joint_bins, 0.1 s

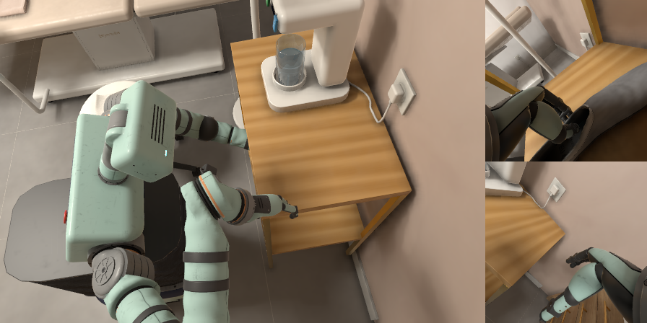R joints 145 83 -67 124 136 -119 114, 511 -167 949, 0 0 -100, 100 0 0, 81, tips 13 -10 103, 18 89 104, 3 90 105. L joints 61 21 -24 52 28 -101 155, 655 285 366, 16 -6 -99, 5 -100 7, 6, tips 13 -23 103, 17 -42 104, 4 -41 104. Torso joints 14. Camera 490 -383 1627, -2 46 -89, 98 -15 -9

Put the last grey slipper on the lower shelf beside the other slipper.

128 128 128 128 128 128 128 255 128 128 128 128 128 128 128 128 128 128 128 128 128 128 128 128 32 128 130 128 128 125 128 128 125 128 128
